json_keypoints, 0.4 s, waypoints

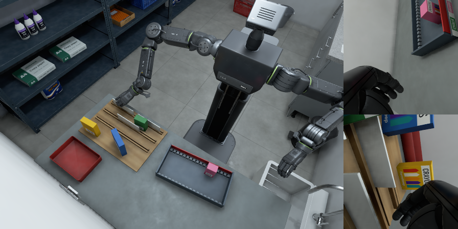R 443 -528 93, 1 -61 -79, 100 1 0, 17, tips 13 24 105, 18 54 106, 3 55 105, -10 54 102, -23 56 91. L 381 406 216, 33 38 -86, -78 63 -2, 65, tips 12 0 105, 18 -78 105, 3 -78 106, -10 -78 102, -23 -79 90. Base. Camera 968 83 1121, -50 -25 -83, -53 84 6
{"right": {"points": [442.0, -454.7, 188.0, 424.2, -528.1, 92.9, 461.6, -527.7, 93.0], "thumb": [12.9, 24.1, 104.6], "index": [17.5, 53.6, 105.7], "middle": [2.9, 54.6, 105.1], "ring": [-10.1, 54.5, 101.8], "little": [-23.3, 56.0, 91.4]}, "left": {"points": [340.8, 360.3, 320.0, 347.6, 432.5, 215.4, 413.5, 379.3, 217.3], "thumb": [12.3, -0.5, 104.6], "index": [18.1, -77.7, 105.4], "middle": [3.1, -77.8, 105.8], "ring": [-10.5, -78.0, 102.4], "little": [-23.2, -78.8, 90.3]}, "base": [0.0, 0.0, 0.000]}

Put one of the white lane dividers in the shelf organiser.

{"right": {"points": [440.6, -451.9, 149.5, 422.6, -526.1, 55.1, 459.4, -525.7, 54.9], "thumb": [13.0, 24.1, 104.6]}, "left": {"points": [340.6, 360.5, 320.0, 347.4, 432.6, 215.3, 413.4, 379.3, 217.3], "thumb": [12.3, 0.2, 104.6], "index": [18.1, -77.9, 105.4], "middle": [3.2, -78.0, 105.8], "ring": [-10.5, -78.2, 102.4], "little": [-23.1, -78.8, 90.6]}}
